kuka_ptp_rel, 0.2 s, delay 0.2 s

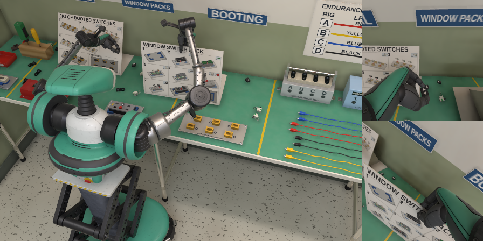R joints 110 40 -59 75 80 -93 24, 632 -201 278, -15 14 -98, 97 20 -12, 0, tips 16 37 124, 21 50 126, 4 48 123, -13 46 121, -27 49 110. L joints 71 42 -30 106 51 -84 71, 631 167 204, 21 -53 -82, -93 -37 0, 11, tips 15 -28 124, 15 -64 126, 7 -45 63, -10 -43 56, -22 -41 51. Torso joints 153. Base. Camera -661 -735 1338, 61 27 -75, 34 -94 -6

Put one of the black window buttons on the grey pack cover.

R: PTP_REL {A1 0.19, A2 -2.80, A3 -0.45, A4 -5.47, A5 -1.01, A6 1.42, A7 -2.74}
L: PTP_REL {A1 0.05, A2 -0.04, A3 -0.04, A4 -0.03, A5 -0.03, A6 -0.02, A7 0.01}
L: GRIP(0.0)
